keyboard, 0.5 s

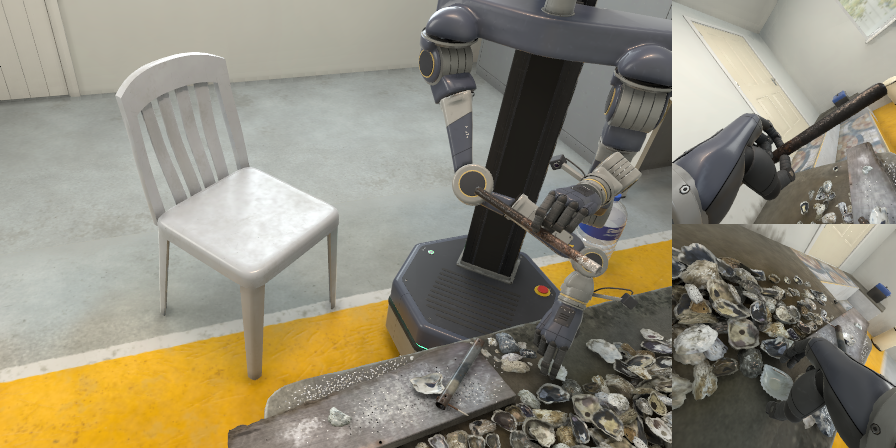R 547 985 794, 6 100 -7, -63 -2 -77, 62, tips 15 8 124, 24 86 125, 6 85 125, -10 40 66, -21 39 60. L 402 632 796, -55 69 -46, 53 72 45, 2, tips 19 -37 105, 18 -62 107, 6 -45 63, -10 -43 56, -22 -42 50. Camera 1021, 3 61 79, 100 -5 0

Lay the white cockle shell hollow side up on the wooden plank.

R> f20 L> x1
